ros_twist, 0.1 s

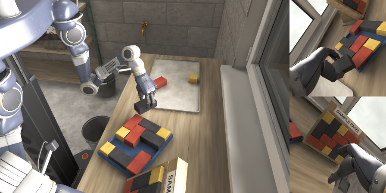R 340 -357 176, 0 0 -100, 100 0 0, 96, tips 15 -12 123, 21 106 124, 4 106 125, -13 107 122, -28 104 102. L 396 168 117, 0 1 -100, -74 67 0, 43, tips 15 -17 124, 24 -74 125, 7 -74 125, -10 -42 56, -22 -42 51. Base. Camera 572 -522 775, -19 73 -66, 98 21 -4

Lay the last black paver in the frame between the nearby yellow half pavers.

right_twist: {linear: {x: 0.000, y: 0.000, z: 0.000}, angular: {x: 0.00, y: 0.00, z: 0.00}}
right_gripper: {position: 0.096}
right_thumb: {thumb_x: 0.000, thumb_y: 0.000, thumb_z: 0.000}
right_index: {index_x: 0.000, index_y: 0.000, index_z: 0.000}
right_middle: {middle_x: 0.000, middle_y: 0.000, middle_z: 0.000}
right_ring: {ring_x: 0.000, ring_y: 0.000, ring_z: 0.000}
right_little: {little_x: 0.000, little_y: 0.000, little_z: 0.000}
left_twist: {linear: {x: -0.051, y: -0.134, z: -0.003}, angular: {x: 0.01, y: 0.00, z: -0.86}}
left_gripper: {position: 0.028}
left_thumb: {thumb_x: 0.000, thumb_y: 0.000, thumb_z: 0.000}
left_index: {index_x: 0.000, index_y: 0.000, index_z: 0.000}
left_middle: {middle_x: 0.000, middle_y: 0.000, middle_z: 0.000}
left_ring: {ring_x: 0.000, ring_y: 0.000, ring_z: 0.000}
left_little: {little_x: 0.000, little_y: 0.000, little_z: 0.000}
cmd_vel: {linear: {x: 0.000, y: 0.000}, angular: {z: 0.00}}
